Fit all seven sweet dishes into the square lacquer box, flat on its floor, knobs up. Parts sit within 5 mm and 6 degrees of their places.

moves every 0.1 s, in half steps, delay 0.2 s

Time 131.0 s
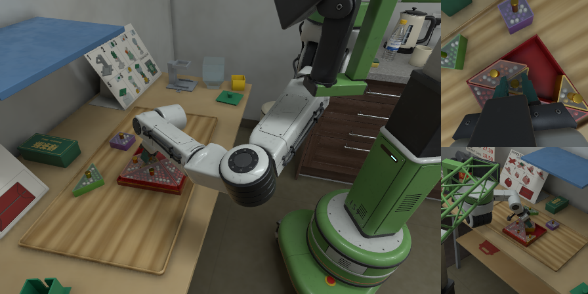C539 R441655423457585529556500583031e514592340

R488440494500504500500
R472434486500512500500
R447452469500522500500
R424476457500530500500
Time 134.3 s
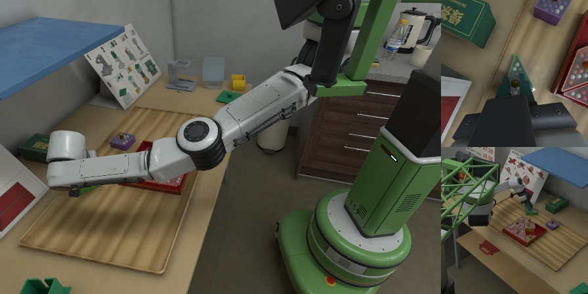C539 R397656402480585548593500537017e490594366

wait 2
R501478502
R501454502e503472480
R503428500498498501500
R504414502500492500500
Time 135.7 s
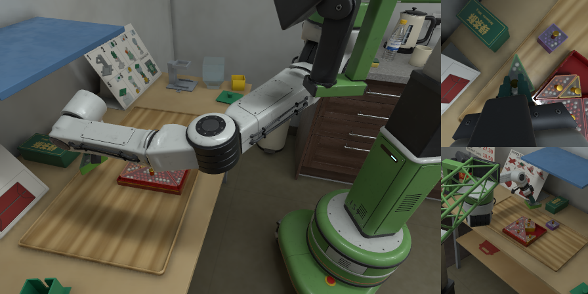C539 R403636409463585537572501569017e498581350

R521498522500462500500
R521498522502462499500e493460500
R521498522502462499500e489462506
R521498519500462500500
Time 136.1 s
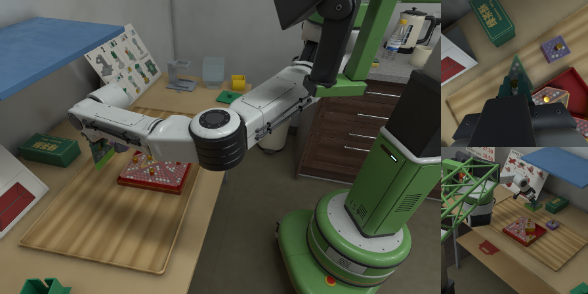C539 R407636414454585526550501586017e498574348

R523498521500462500500
R521498522500462500500
R523498521500460500500
R523498521500460500500
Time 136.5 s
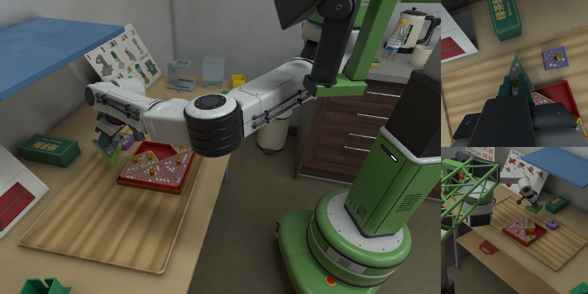C539 R411636418449585513525501597017e495569351

R524498522502462499500e475488531
R524498522502462499500
R525498521500462500500
R524498519500460500500
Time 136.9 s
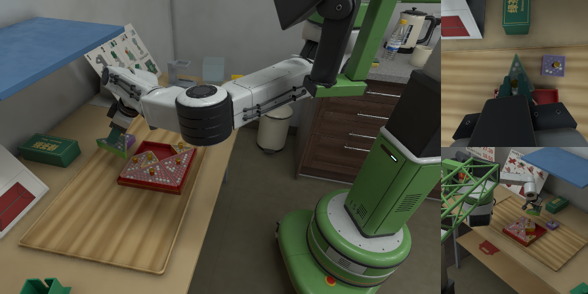C539 R416636422447585498497500600017e490567357

R525500521499460498500
R525498521499462498500
R525498521500462500500
R525500521500462500500e476502545
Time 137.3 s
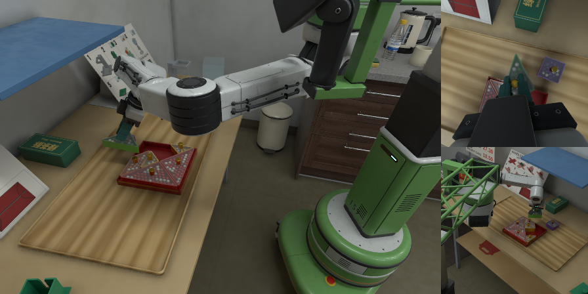C539 R421636427450585483469500595017e485568365

R527500523500462500500
R527498523500462500500
R525500521500462500500
R525498521500462500500
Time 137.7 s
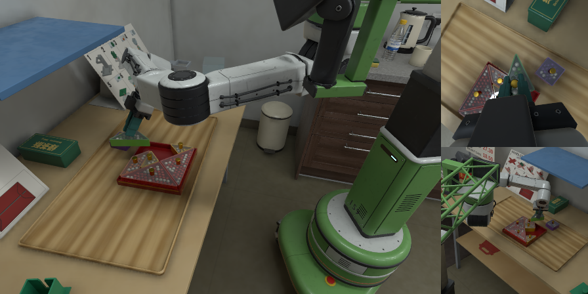C539 R427636431457585470443500582017e480569374

R528498521500462500500e483504545
R528500521500462500500e483492547
R525508521498466501500e484490546
R521518519500470500500e488494541
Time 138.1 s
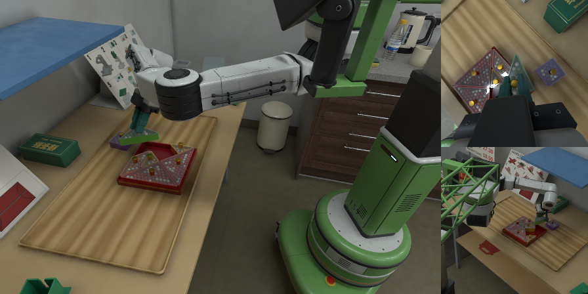C539 R432636436467585460423500563017e477570383

R515532514500480500500e490496534
R510542507500488500500e495510521
R505534504e498516511
R501520502e499508506
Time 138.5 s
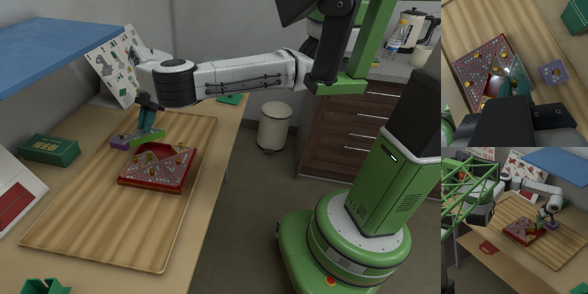C539 R436642439475585454412500548017e475570390

R500510500e500506503
hold
hold
hold
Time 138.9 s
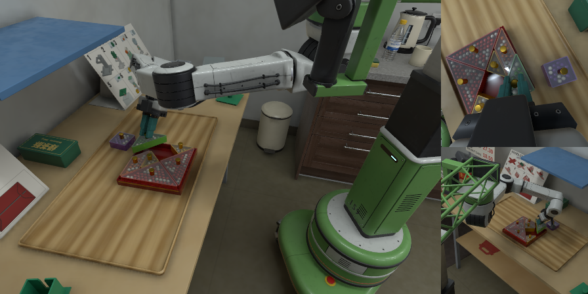C539 R436646439476585453411500547017e475572391

hold
R500502500
R500508500500498500500
R500516500
R500524500
R502526499
